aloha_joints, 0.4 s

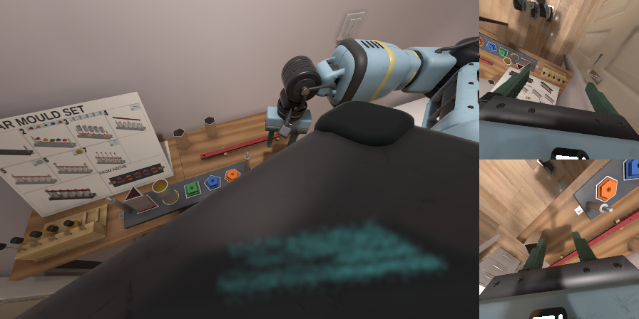R joints 119 80 -109 136 -91 85 -83, 313 -340 152, 0 1 -100, 67 74 0, 53. L joints 11 127 41 114 -42 100 -136, 297 314 458, 0 0 -100, 0 100 0, 110. Torso joints 485. Base. Head -36 55. Camera 114 -42 546, 47 -33 -82, -58 -81 0
[0.192, 2.213, 0.710, 1.992, -0.727, 1.752, -2.372, 1.00, 2.086, 1.403, -1.897, 2.374, -1.597, 1.480, -1.443, 0.48, 0.485, 0.000, 0.000, 0.000, -0.621, 0.962]

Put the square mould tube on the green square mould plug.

[0.191, 2.213, 0.710, 1.991, -0.728, 1.752, -2.373, 1.00, 2.027, 1.664, -1.889, 2.320, -1.665, 1.490, -1.697, 0.48, 0.485, 0.000, 0.000, 0.000, -0.619, 0.962]
